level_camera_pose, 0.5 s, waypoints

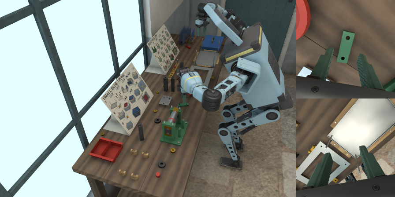R 384 828 1862, 0 100 0, 84 0 55, 50. L 170 1023 1261, 1 100 -1, 6 -1 -100, 44. Base. Camera 1083, -4 62 78, 100 7 0
R596707715500600500584500555050 L543756565501600499506499400044 B500500500

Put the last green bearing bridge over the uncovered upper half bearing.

L542767565501600500506500400044
